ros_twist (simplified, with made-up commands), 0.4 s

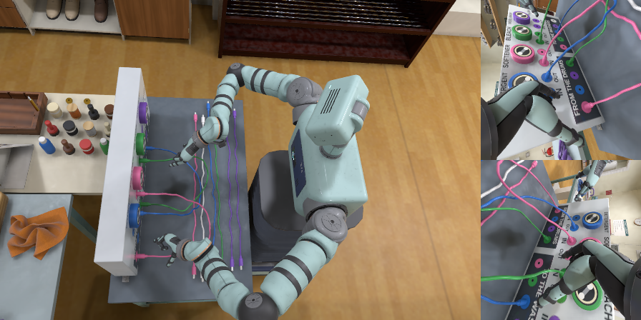R 472 -115 199, 51 -32 -80, 51 86 -1, 55, tips 13 -7 104, 13 85 105, 5 37 62. L 513 230 178, 51 32 -80, -51 86 1, 55, tips 13 7 104, 12 -85 105, 5 -37 62. Base. Camera 414 456 1382, -13 -42 -90, -99 4 12

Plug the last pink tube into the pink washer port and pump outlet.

right_twist: {linear: {x: -0.040, y: -0.236, z: -0.029}, angular: {x: -0.04, y: -0.03, z: -0.57}}
right_gripper: {position: 0.055}
right_thumb: {thumb_x: 0.000, thumb_y: 0.000, thumb_z: 0.000}
right_index: {index_x: 0.000, index_y: 0.000, index_z: 0.000}
right_middle: {middle_x: 0.000, middle_y: 0.000, middle_z: 0.000}
left_twist: {linear: {x: -0.091, y: 0.024, z: 0.044}, angular: {x: 0.04, y: -0.02, z: 0.60}}
left_gripper: {position: 0.055}
left_thumb: {thumb_x: 0.000, thumb_y: 0.000, thumb_z: 0.000}
left_index: {index_x: 0.000, index_y: 0.000, index_z: 0.000}
left_middle: {middle_x: 0.000, middle_y: 0.000, middle_z: 0.000}
cmd_vel: {linear: {x: 0.000, y: 0.000}, angular: {z: 0.000}}
